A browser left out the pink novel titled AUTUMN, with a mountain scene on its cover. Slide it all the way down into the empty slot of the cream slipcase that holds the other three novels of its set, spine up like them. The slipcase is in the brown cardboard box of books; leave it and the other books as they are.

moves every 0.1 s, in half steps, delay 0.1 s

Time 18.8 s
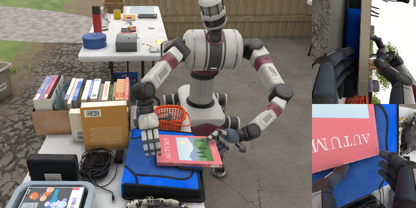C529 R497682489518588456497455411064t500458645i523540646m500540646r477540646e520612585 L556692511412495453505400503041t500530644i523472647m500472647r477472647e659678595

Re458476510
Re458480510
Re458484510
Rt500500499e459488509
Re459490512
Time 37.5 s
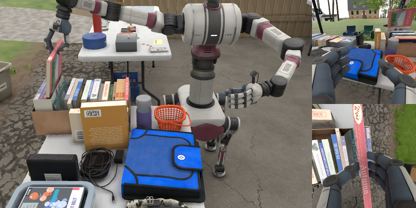C529 R386613580470593478405469496011t500484644i523513646m500513646r477513646e440586658 L574645530405509472473514595059t500539645i523462647m500462647r477462647e669623614

R501500502
R499504503
R497506504
R501506502
R505502502
R507498501
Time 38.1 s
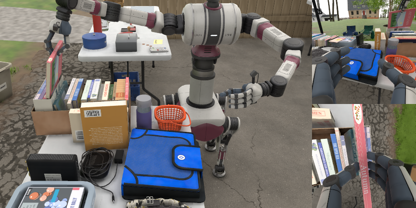C529 R385614581470593478405469496011t500484644i523513646m500513646r477513646e440587658 L574645530405509472473514595059t500539645i523462647m500462647r477462647e669623614

R509496500503502501500
R506496499502502499500
R495498496502500495500
R482500496501500490500
R481502499499500489500
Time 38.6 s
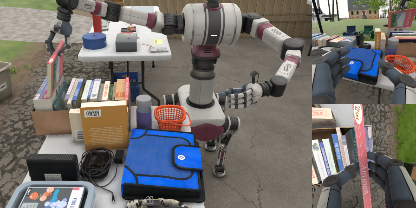C529 R386615580472594480405471496011t500484644i523513646m500513646r477513646e441587657 L574645530405509472473514595059t500539645i523462647m500462647r477462647e669623614

R483506503495500491500
R486508508494500494500
R489508509495500496500
R494504506
Rt500524488i500485493m500485493r500485493
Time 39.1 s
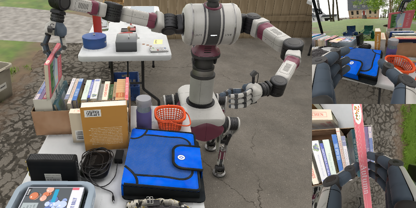C529 R381618581480595477402478497011t500484644i523513646m500513646r477513646e442586653 L574645530405509472473514595059t500539645i523462647m500462647r477462647e669623614

hold
hold
R495504503499500498500
R491512505498500497500
R490522506498500497500
R490528506
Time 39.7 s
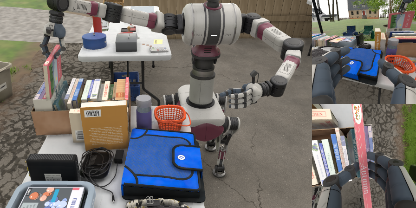C529 R380619582481595476402480497011t500484644i523513646m500513646r477513646e442587652 L574645530405509472473514595059t500539645i523462647m500462647r477462647e669623614

R489538504499500498500
R489550501498498497500
R491562500498500497500
R494570501498500497500
R496572500501500497500
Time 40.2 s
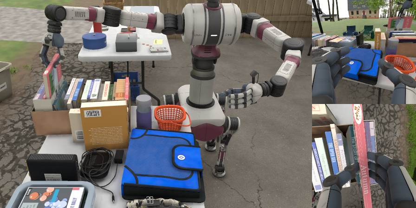C529 R378632582484595475402483497011t500484644i523513646m500513646r477513646e440593654 L574645530405509472473514595059t500539645i523462647m500462647r477462647e669623614

R496570500501500497500
R498560501498500497500
R498548501
R498532501499500498500
R500520500
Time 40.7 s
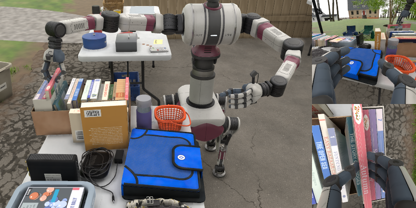C529 R377651582487596474401486497011t500484644i523513646m500513646r477513646e438600655 L574645530405509472473514595059t500539645i523462647m500462647r477462647e669623614

R502508499
hold
hold
hold
hold
R501498502t500519492i500489495m500489495r500489495
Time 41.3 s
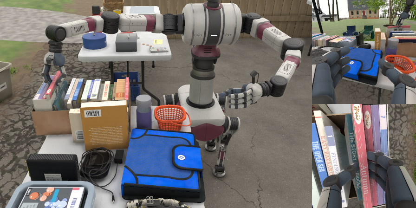C529 R377654582488596475401487497011t500484644i523513646m500513646r477513646e438601655 L574645530405509472473514595059t500539645i523462647m500462647r477462647e669623614

Rt500507498i500496499m500496499r500496499
R500496500t500499500i500501500m500501500r500501500
Rt500498500i500502500m500502500r500502500
R500494500t500497500i500503500m500503500r500503500
R501490502t500496500i500504500m500504500r500504500
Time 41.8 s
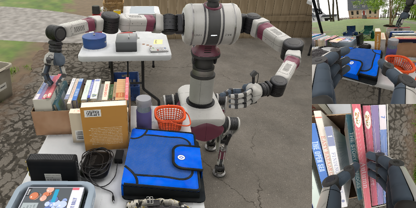C529 R377653582488596474401487497015t500482645i523514646m500514646r477515646e438601655 L574645530405509472473514595059t500539645i523462647m500462647r477462647e669623614

R501484502t500488500i500513500m500513500r500513500
R501474502t500480500i500520500m500520500r500520500
R508452507496500500500t500479500i500521500m500521500r500521500
R518434515490500503500i500517500m500516500r500516500
R527424524484500504500
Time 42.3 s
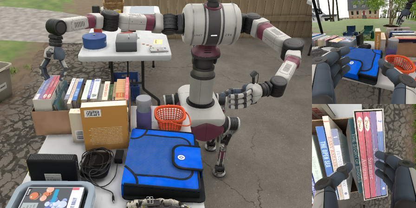C529 R379643584487595471401485497057t500462645i523536647m500536647r477537647e436599662 L574645530404509472473514595059t500539645i523462647m500462647r477462647e669623614

R534422527480500505500
R532434523481500504500m500502500
R522452519488500502500
R510476510494500501500
hold
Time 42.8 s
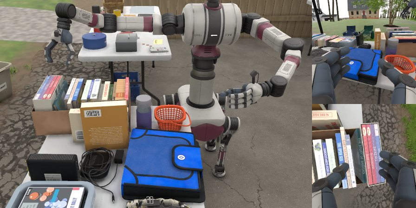C529 R385627589484589458402482500065t500458645i523541647m500540647r477540647e432608676 L574645530405509472473514595059t500539645i523462647m500462647r477462647e669623614

R500500500
hold
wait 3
R501502497
hold
hold
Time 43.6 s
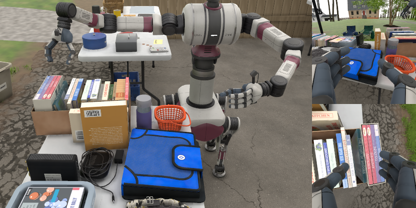C529 R385628589484589458402482500065t500458645i523541647m500540647r477540647e432608675 L574645530405509472473514595059t500539645i523462647m500462647r477462647e669623614

hold
hold
hold
hold
hold
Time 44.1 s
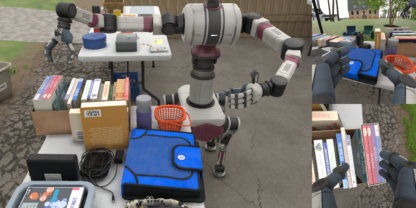C529 R385628589484589458402482500065t500458645i523541647m500540647r477540647e432608675 L574645530405509472473514595059t500539645i523462647m500462647r477462647e669623614

hold
hold
hold
hold
hold
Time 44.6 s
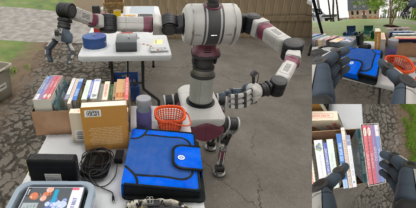C529 R385628589484589458402482500065t500458645i523541647m500540647r477540647e432608675 L574645530405509472473514595059t500539645i523462647m500462647r477462647e669623614

done
